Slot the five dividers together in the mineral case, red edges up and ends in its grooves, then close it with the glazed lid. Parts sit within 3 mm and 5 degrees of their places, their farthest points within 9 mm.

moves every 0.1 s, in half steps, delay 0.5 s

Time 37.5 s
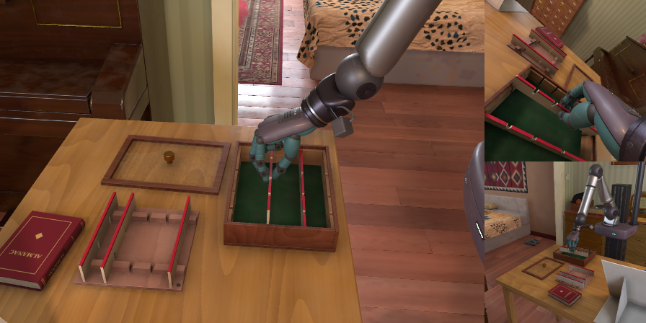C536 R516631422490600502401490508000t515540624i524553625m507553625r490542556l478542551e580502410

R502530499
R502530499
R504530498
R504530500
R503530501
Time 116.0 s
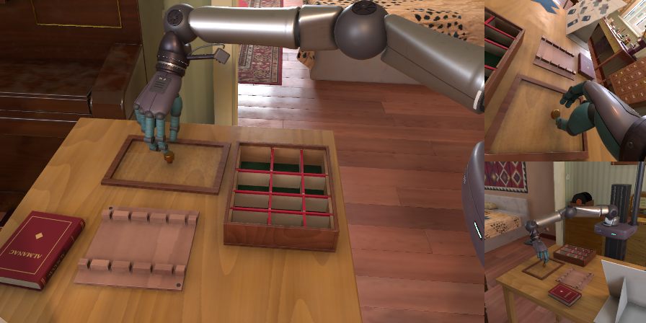C536 R464633451500600500458500409028t515525624i524568625m507568625r490540566l479539559e556573450

R502514499
R502524499
R502530499
R502534499
R502532499t500505500i500495500m500496500
R502524499501500502500
R502514499t500505500i500495500m500496500
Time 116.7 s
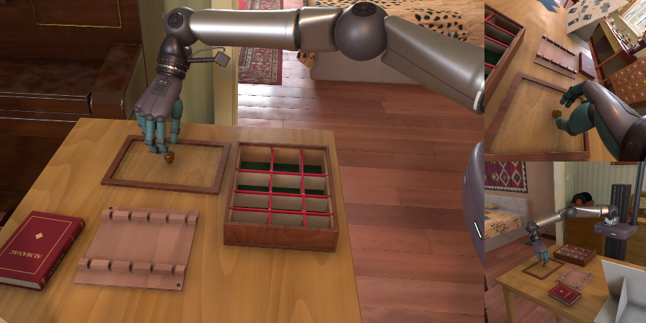C536 R464635451500600500458500409028t515525624i524568625m507568625r490540566l479539559e556574450

Rt500499500i500495500m500496500
R502502499t500499500i500495500m500496500
Ri500499500m500496500
Rm500495501
Rm500498500
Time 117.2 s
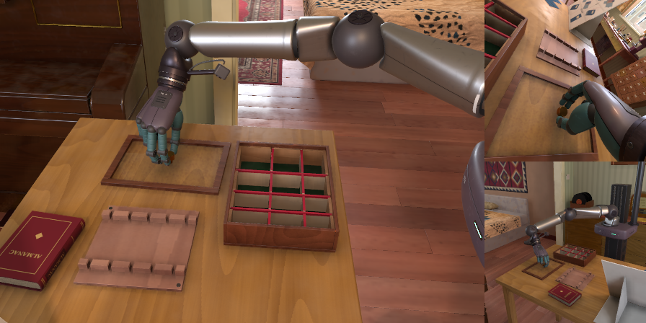C536 R464641451500600500458500409022t515528624i524565625m507566625r490540566l479539559e555578450

Rt501508498i499495498m499498498
Rt501514497i499492498m499496497r500500497l500500497
Rt501513496i499492498m499495497l501500497
Ri499492498
Ri498491498m500494498r500500497l501501498
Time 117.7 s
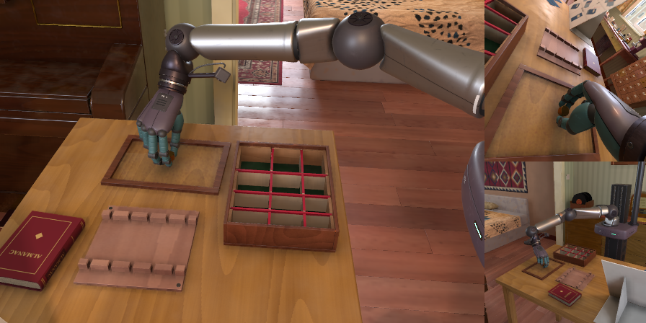C536 R464642451500600500458500409018t515528625i524562626m507561626r490540566l479539559e555578450

R502496499t501511497l500500498
Rm500495498r500500497l500500498
R502496499t501512497i499492497r499500497l500500498
hold
Rr500501497l500501498
hold
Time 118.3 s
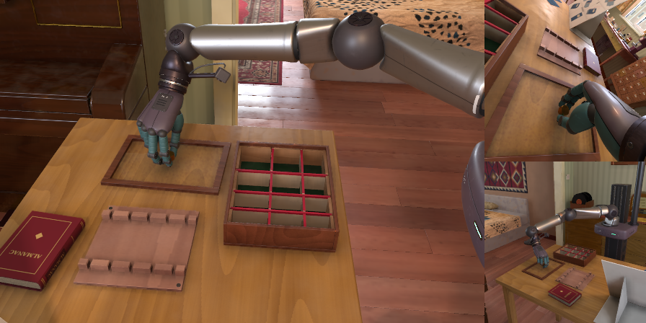C536 R464643451500600500458500409014t515531624i524560626m506560625r491540562l479540556e555578450

hold
R502482499t501515496i498491497r499501499l500501499
R502468499m500495498l500501499
R501450497r499501499
R503440497t502515495r500502499
R503430497t502518494i498490496m500494497
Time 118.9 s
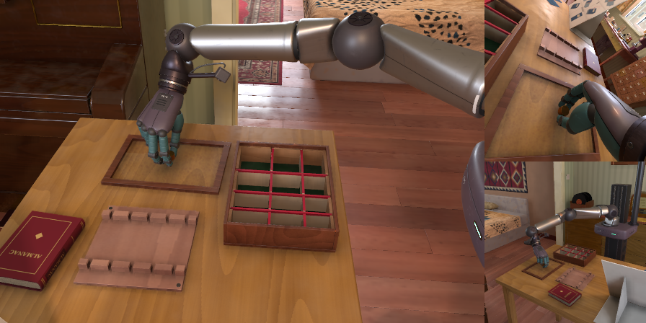C536 R464643451500600500458500409014t515530624i524560626m506559625r490541557l478541552e555578450

R505430498500502500500t503520493i498488496m500493497e506474504
R513440494500510500500t503522492i497487495m500491496e526470519
R527456488500520500500
R547470477500534500500i497487495
R564480467499548503500
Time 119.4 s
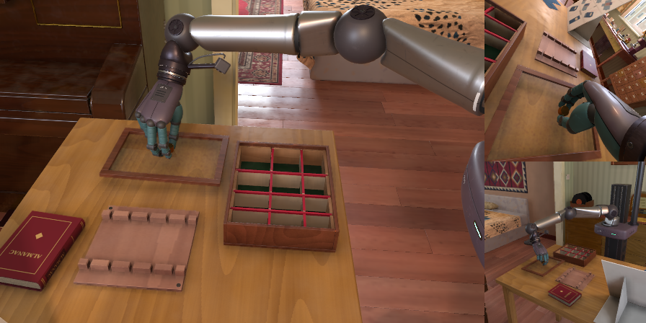C536 R464636451499600500458500409014t514531624i524560626m506559625r490542556l478542551e556574450

R574488461499556503500
R580492458497562503500
R581496456497562503500
R583498455498562501500e597400497
R583498455498562501500
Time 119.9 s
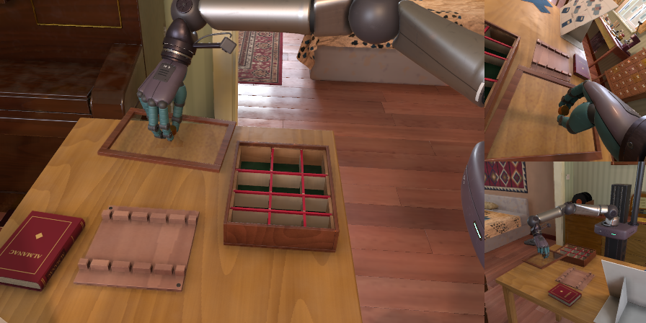C536 R467625449500600501449500414013t515531624i523560626m507559625r490543556l478542551e564566456

R583498455499562503500
R583498455499564503500
R582498453499564503500
R581498456498562501500
R577498457500560500500
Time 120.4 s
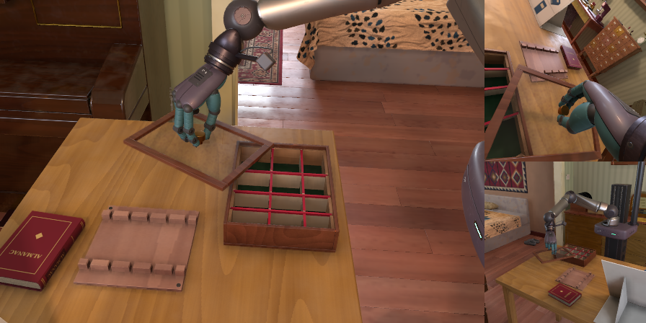C536 R483624441498600501418499443013t515531624i524560626m507559625r490543556l478542551e590548463

R573494463501558502500
R566490467502554504500
R561488471502550504500m499492497e465440332
R555492476501546502500e476462362
R548496481503540501500e482478390
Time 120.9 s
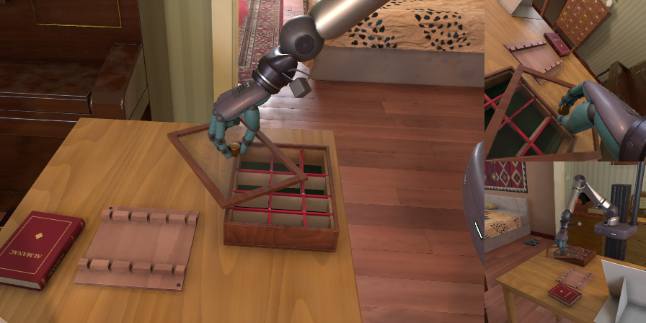C536 R500625432498600501401498486013t515531624i524560626m507559625r490543556l478542551e596517444

R536500487503528501500e487490421
R525502491502518499500e490496452
R514504496e491500475
R506502499500504500500e494502492
R504502500e497502497
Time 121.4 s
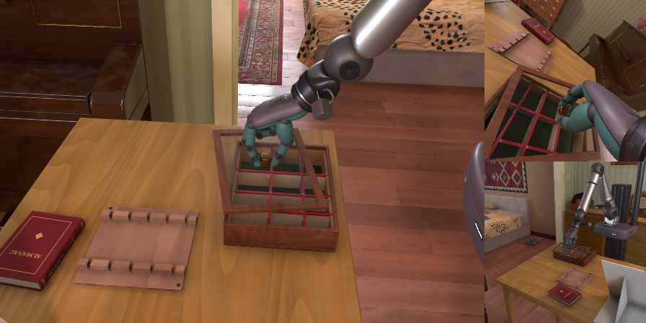C536 R514625424497600502403497525013t515531624i524560626m506559625r490543556l478542551e587498407

Re500502500
hold
hold
hold
hold
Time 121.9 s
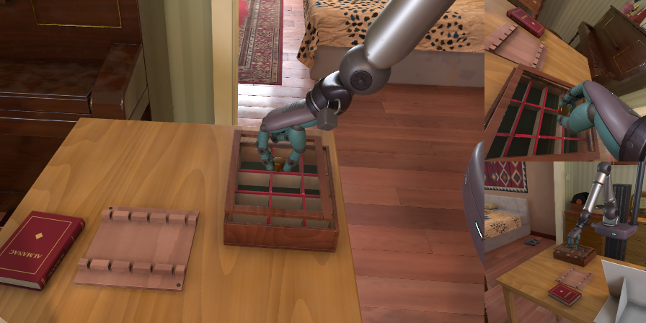C536 R519626422497600504407496538013t515531624i524560626m506559625r490543556l478542551e584497396

hold
R501498502
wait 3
R502502504500502500500
R502506505501504497500
R502510505
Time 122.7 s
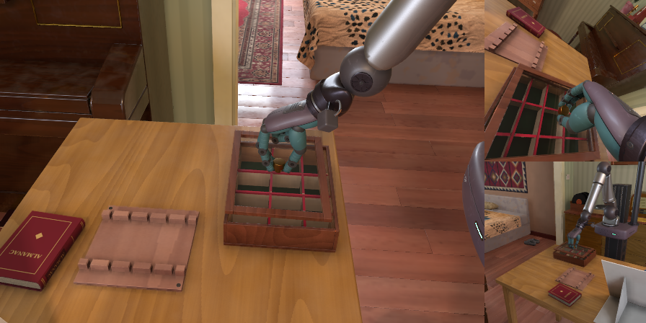C536 R519626422497600504408496538013t515531624i524560626m506559625r490543556l478542551e584497396

R503510503
R507506497500502500500t504521493i498486495
R510502493
R513500490
R513500490
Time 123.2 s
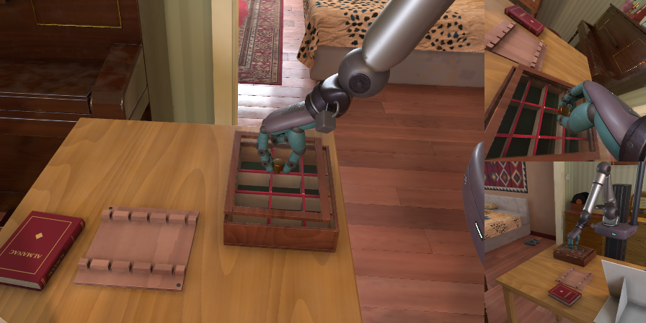C536 R519627423498600504408497539013t515531624i524560626m506559625r490543556l478542551e583498396

R510502493
R505504498497500499500
R503508501497500497500
R499508503495500493500
R499508503495500493500
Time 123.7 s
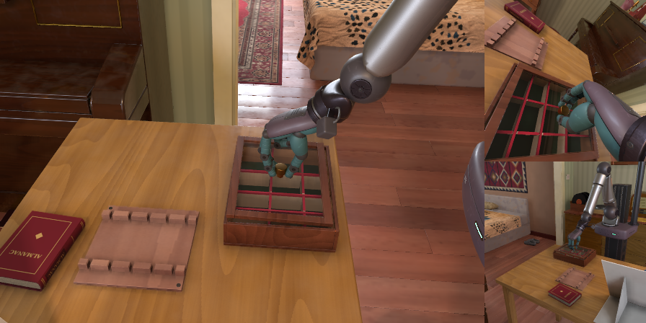C536 R520629422499600504408497540013t515531624i525559626m506559625r490543556l478542551e581498395

R499506503496500495500
R501504502497500497500t503521492i496485494m500493497
hold
hold
hold
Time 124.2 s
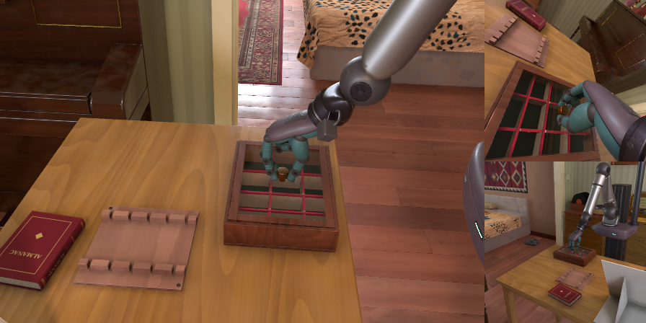C536 R521631422501600502408500540013t515531624i525559626m506559625r490543556l478542551e580499396

Rt502516495i498489496m500495498
Rt501506499i499496499m500498500
Rt500499500i500501500m500501500
R503494501t500497500i500503500m500503500
R503486501t500496500i500505500m500505500
R503472501t500484499i501518499m500517499r500498503l501498502
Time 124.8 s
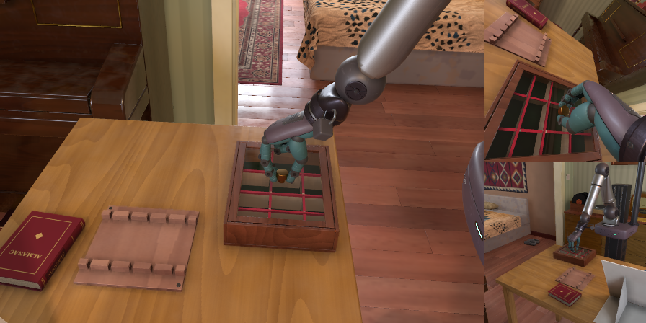C536 R521632422503600500408502540013t515531624i523559625m507559625r490543556l478542551e579499398

R504448498t500486500i500517499m500517499r500496505l500499503
R504426498t500491500i500511500m500512500r500499505l501498506
R507410497r500499503
R512404497r500500502l500500503
R515414495r500500502l500500502
R515428495t500501500r500500502l500500502
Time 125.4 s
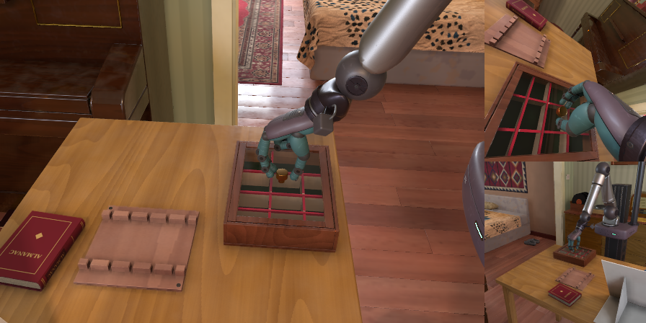C536 R521629422503600500408502540036t515520624i524572625m507570625r490542557l478541552e581498397

R511450495r500500502
R507468497r500500502
Rr500500502
R503494501r500500502
hold
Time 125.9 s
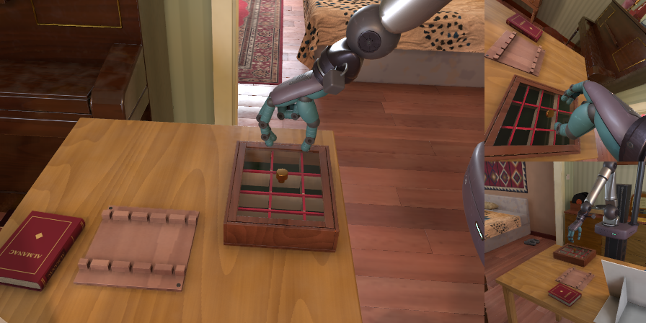C536 R523611421502600500408502540048t515515624i524578626m507578625r490541563l478540558e599493390

hold
hold
hold
hold
hold
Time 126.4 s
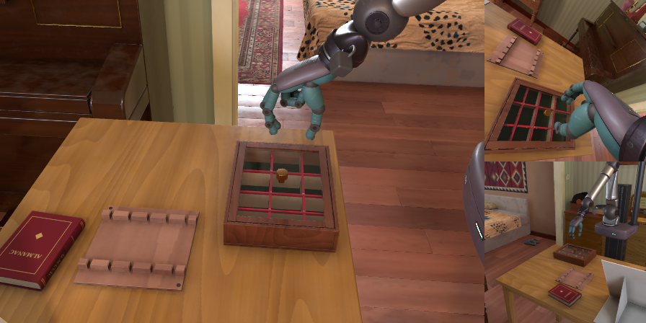C536 R524606420503600500408502540047t515516624i524578626m507578625r490540566l478539559e607492388

hold
hold
hold
hold
hold
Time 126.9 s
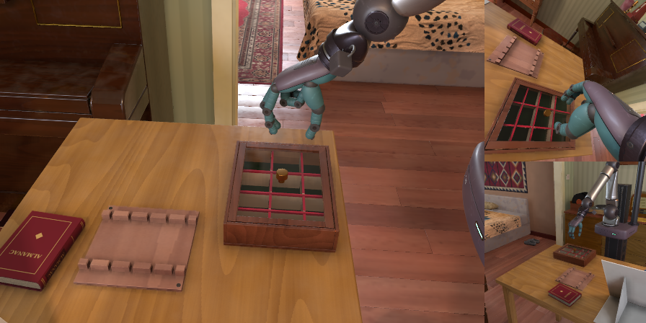C536 R524606421503600500408502540047t515516624i524578626m507578625r490540566l478539559e607492388

hold
hold
hold
hold
hold
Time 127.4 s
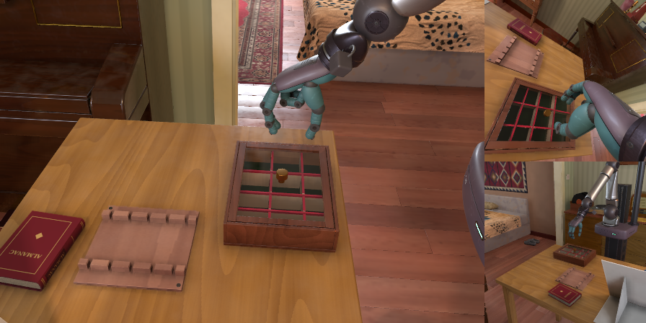C536 R524606421503600500408502540047t515516624i524578626m507578625r490540566l478539559e607492388

done
